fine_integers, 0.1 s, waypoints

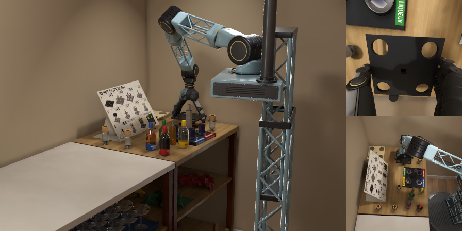R 485 -573 64, 1 0 -100, 97 -23 1, 152, tips 0 -95 175, 30 90 177, 0 90 177, -30 90 177. Base. Camera -310 2367 827, 28 -93 -24, -96 -29 1
48523,-57263,6436,24598,19522,104,15230,0,-9470,17466,3034,8971,17707,0,9021,17689,-3034,8991,17689,0,0,0

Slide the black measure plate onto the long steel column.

48387,-56514,14913,24594,19545,110,14669,0,-7001,18310,3034,7656,18118,0,8018,17996,-3034,7605,18090,-2,0,0
